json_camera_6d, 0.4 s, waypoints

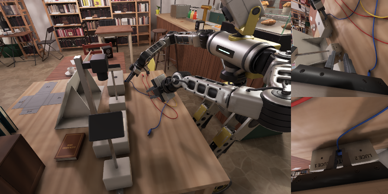R -128 -126 1078, -60 71 37, 16 56 -81, 16. L 26 -16 721, -53 24 81, 48 88 5, 26. Base. Camera 556, -3 -82 -57
{"right": {"position": [-0.128, -0.126, 1.078], "rotation": [0.781, 0.432, 0.451, 0.162, 0.558, -0.814], "gripper": 0.016}, "left": {"position": [0.026, -0.016, 0.721], "rotation": [0.702, -0.418, 0.577, 0.477, 0.877, 0.055], "gripper": 0.026}, "base": [0.000, 0.000, 0.000]}

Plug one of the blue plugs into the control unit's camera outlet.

{"right": {"position": [-0.135, -0.125, 1.077], "rotation": [0.779, 0.435, 0.452, 0.162, 0.558, -0.814], "gripper": 0.000}, "left": {"position": [0.025, -0.015, 0.721], "rotation": [0.702, -0.418, 0.577, 0.478, 0.877, 0.054], "gripper": 0.026}, "base": [0.000, 0.000, 0.000]}
